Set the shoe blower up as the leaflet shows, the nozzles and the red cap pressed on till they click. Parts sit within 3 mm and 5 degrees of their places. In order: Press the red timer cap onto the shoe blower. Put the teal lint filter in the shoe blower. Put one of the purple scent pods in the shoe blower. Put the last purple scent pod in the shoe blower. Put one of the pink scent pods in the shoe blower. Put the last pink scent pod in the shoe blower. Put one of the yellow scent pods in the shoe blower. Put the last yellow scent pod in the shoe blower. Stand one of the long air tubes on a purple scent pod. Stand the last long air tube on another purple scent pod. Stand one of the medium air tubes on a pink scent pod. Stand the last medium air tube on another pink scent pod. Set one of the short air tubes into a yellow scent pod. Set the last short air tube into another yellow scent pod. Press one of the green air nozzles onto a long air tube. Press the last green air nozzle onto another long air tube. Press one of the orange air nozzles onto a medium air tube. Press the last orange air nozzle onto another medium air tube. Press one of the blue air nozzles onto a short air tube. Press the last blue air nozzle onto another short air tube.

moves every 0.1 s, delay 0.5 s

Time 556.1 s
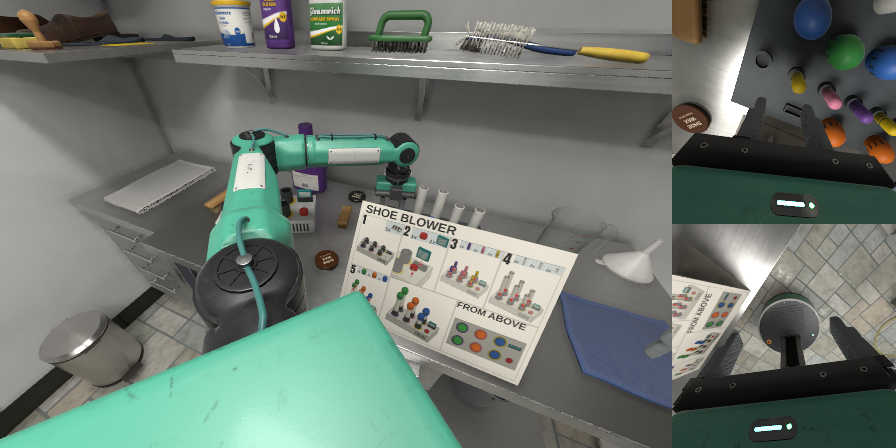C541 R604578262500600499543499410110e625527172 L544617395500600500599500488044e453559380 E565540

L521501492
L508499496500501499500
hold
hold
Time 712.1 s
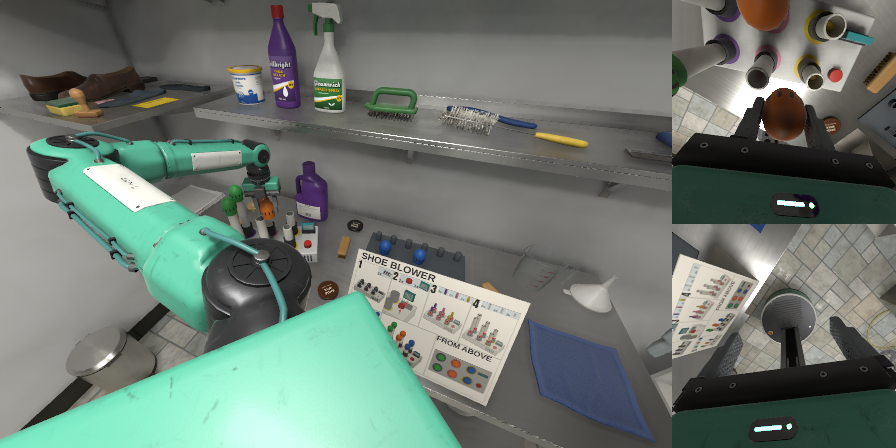C541 R604577262500600499543499410110e625526172 L436626412501600500600499506048e392546334 E565540

hold
L499506498
L499514499
L500516499
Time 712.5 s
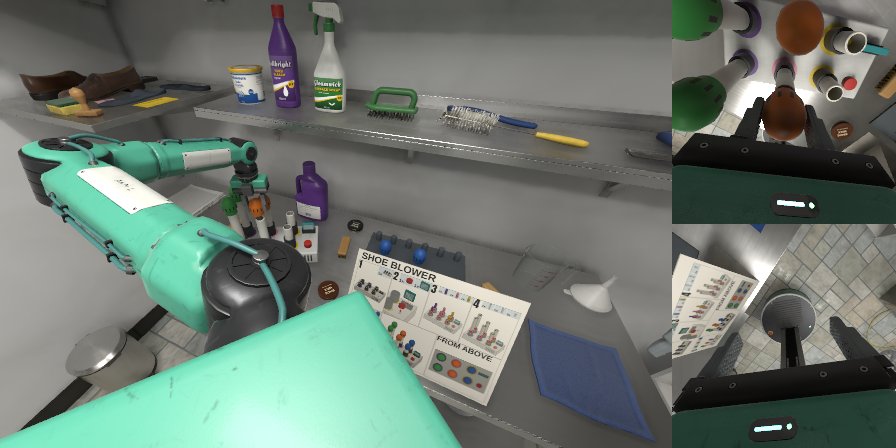C541 R604577262500600499543499410110e625526172 L428626415500600501600500504048e391547332 E565540

L500515499
L500514498
L499513498
L499514498
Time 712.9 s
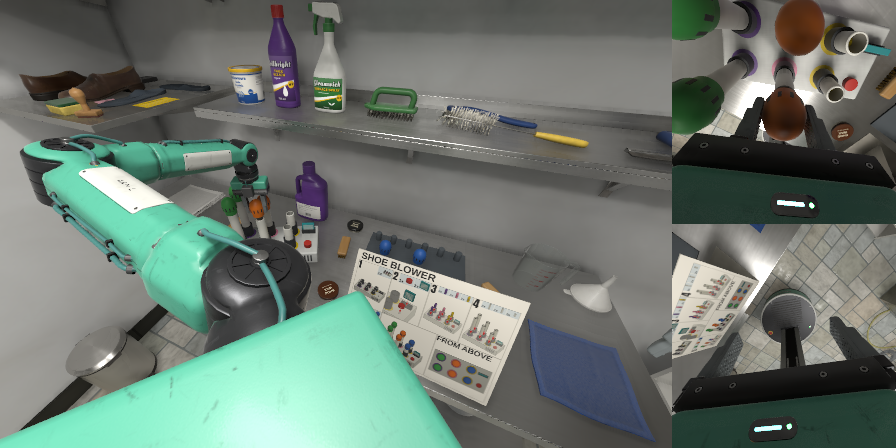C541 R604577262500600499543499410110e625526172 L428628415500600501600500504048e391547333 E565540

L499516499
L499515499
hold
hold
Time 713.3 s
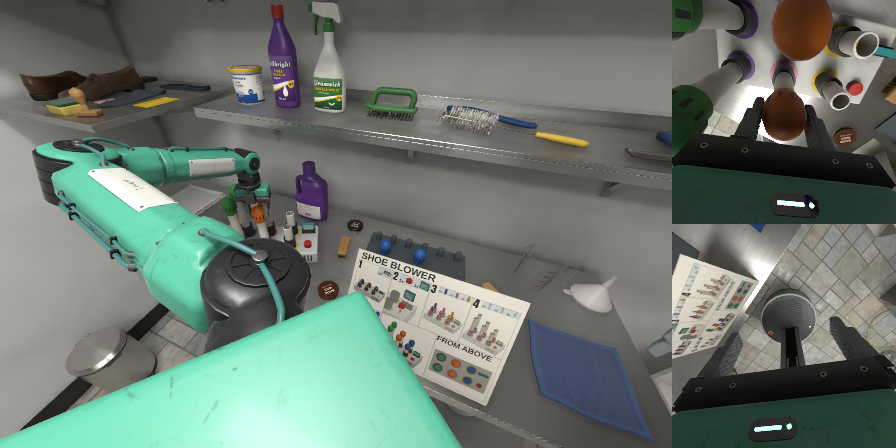C541 R604577262500600499543499410110e625526172 L428635415500600501600500504048e392548335 E565540

hold
L499506499
L499500499499501500514
L499499499e500504501
Le500504501
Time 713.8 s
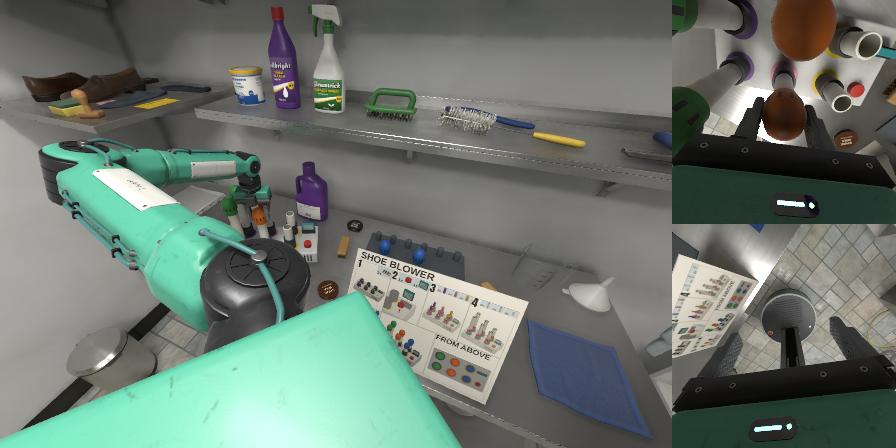C540 R604577263500600499543500410110e624526174 L428636416500600502600500504048e392549337 E565540

hold
L500494496
L500481497
L500467499
L500459500
